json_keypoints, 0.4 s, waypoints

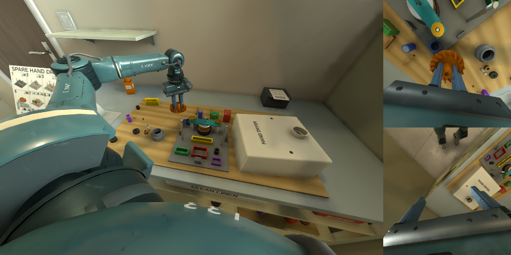R 391 -142 434, 0 0 -100, 0 100 0, 110. L 442 460 136, 1 1 -100, -94 35 0, 21. Base. Head 42 43. Camera 91 55 484, 54 49 -68, 67 -74 0
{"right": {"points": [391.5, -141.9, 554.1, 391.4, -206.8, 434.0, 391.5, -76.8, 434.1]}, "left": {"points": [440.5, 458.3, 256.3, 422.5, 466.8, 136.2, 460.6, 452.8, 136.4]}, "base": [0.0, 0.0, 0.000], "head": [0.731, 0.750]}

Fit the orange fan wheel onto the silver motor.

{"right": {"points": [391.5, -141.8, 554.1, 391.5, -206.6, 434.0, 391.6, -76.6, 434.1]}, "left": {"points": [481.4, 327.4, 269.5, 466.1, 328.5, 149.5, 497.9, 327.8, 149.6]}, "base": [0.0, -0.2, 0.000], "head": [0.730, 0.749]}
